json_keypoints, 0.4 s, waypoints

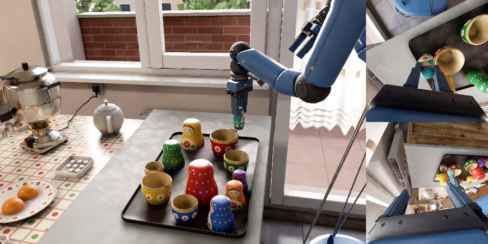R 408 -223 330, 47 39 -79, -64 77 0, 94. L 494 71 158, 1 0 -100, 17 99 0, 33. Base. Camera -122 1113 676, 59 -69 -42, -77 -63 -5
{"right": {"points": [351.0, -270.5, 424.6, 444.0, -267.2, 329.8, 371.0, -179.6, 329.7]}, "left": {"points": [492.5, 71.2, 278.1, 498.1, 96.9, 158.1, 489.2, 44.8, 158.2]}, "base": [0.0, 0.0, 0.000]}

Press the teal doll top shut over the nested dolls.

{"right": {"points": [351.1, -270.4, 424.4, 444.1, -267.1, 329.6, 371.1, -179.6, 329.6]}, "left": {"points": [531.6, 57.9, 259.0, 535.6, 67.4, 139.0, 533.5, 47.5, 139.1]}, "base": [0.2, -0.1, 0.000]}
